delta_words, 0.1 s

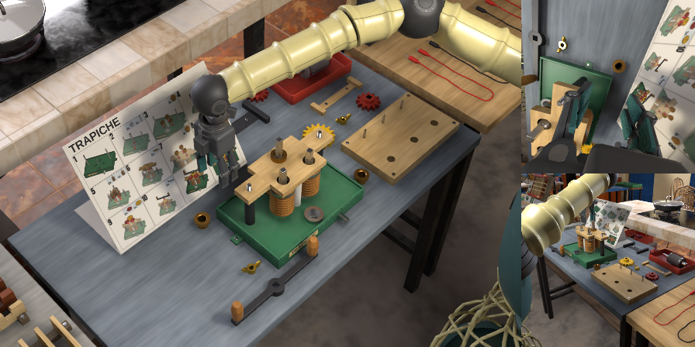R -100 1245 1100, 1 100 -1, -71 1 71, 60. Base. Camera 1407, 0 75 66, 100 0 0

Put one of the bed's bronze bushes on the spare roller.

R left 29 down 34 near 13 tipleft 1 B500500500
